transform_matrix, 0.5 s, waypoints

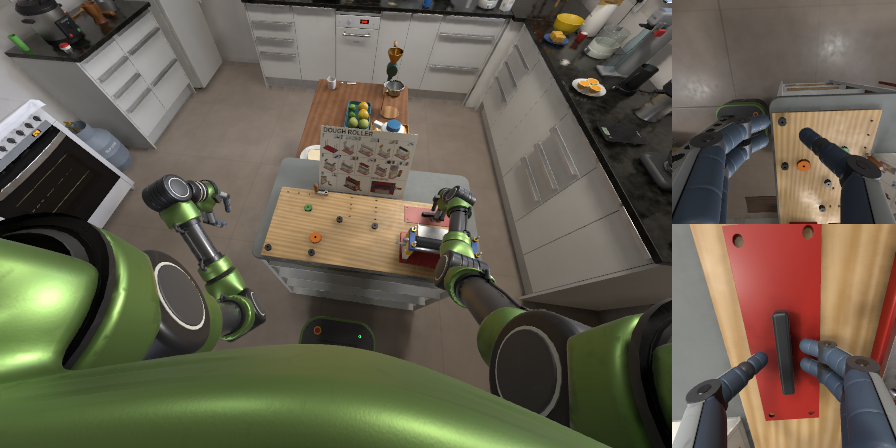R 675 -367 941, 0 0 -100, -100 0 0, 35, tips 0 -26 145, 12 25 146, -12 25 147. L 429 441 1162, 1 0 -100, 99 -13 1, 33, tips 0 25 145, 12 -24 147, -12 -24 147. Base. Head 8 62. Camera 98 9 1825, 46 6 -88, 13 -99 0
right matrix: -0.004 -1.000 0.004 0.675 -1.000 0.004 0.005 -0.367 -0.005 -0.004 -1.000 0.941; gripper: 0.035; thumb: 0.000 -0.026 0.145; index: 0.012 0.025 0.146; middle: -0.012 0.025 0.147
left matrix: 0.133 0.991 0.006 0.429 0.991 -0.133 -0.001 0.441 0.000 0.006 -1.000 1.162; gripper: 0.033; thumb: 0.000 0.025 0.145; index: 0.012 -0.024 0.147; middle: -0.012 -0.024 0.147
base: 0.000 0.000 0.000
head: 0.133 1.081

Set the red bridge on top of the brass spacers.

right matrix: -0.004 -1.000 0.005 0.675 -1.000 0.004 0.005 -0.367 -0.005 -0.005 -1.000 0.934; gripper: 0.025; thumb: 0.000 -0.021 0.145; index: 0.012 0.020 0.147; middle: -0.012 0.020 0.147
left index: 0.012 -0.025 0.147; middle: -0.012 -0.025 0.147
